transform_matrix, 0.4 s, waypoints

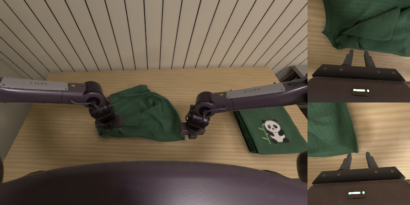R 338 -177 62, 0 0 -100, 0 -100 0, 44. L 363 199 97, 0 0 -100, 0 -100 0, 33. Base. Head 0 58. Camera 125 0 736, 53 0 -85, 0 -100 0
right matrix: 1.000 -0.004 -0.002 0.338 -0.004 -1.000 -0.002 -0.177 -0.002 0.002 -1.000 0.062; gripper: 0.044
left matrix: 1.000 0.000 0.003 0.363 0.000 -1.000 -0.003 0.199 0.003 0.003 -1.000 0.097; gripper: 0.033
base: 0.000 0.000 0.000
head: -0.003 1.012

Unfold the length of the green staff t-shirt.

right matrix: 1.000 0.004 0.006 0.338 0.004 -1.000 -0.003 -0.176 0.006 0.003 -1.000 0.022
left matrix: 1.000 -0.009 -0.001 0.362 -0.009 -1.000 -0.003 0.200 -0.001 0.003 -1.000 0.033
head: -0.005 1.011
